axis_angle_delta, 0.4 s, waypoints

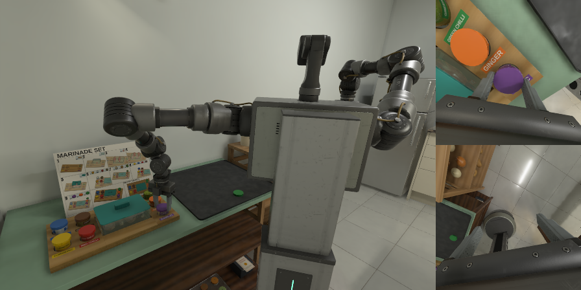R 560 -283 1178, 0 0 -100, 0 -100 0, 110. L 47 546 837, 0 1 -100, -14 -99 -1, 55. Base. Camera -736 129 1402, 93 20 -30, 22 -98 3

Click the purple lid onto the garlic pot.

right position: 0.1 0.4 0.0; rotation: -0.90 0.40 0.20 0.2
left position: 0.0 0.1 0.6; rotation: -0.97 0.22 0.10 0.5; gripper: 4.4
base: 0.0 0.0 0.0
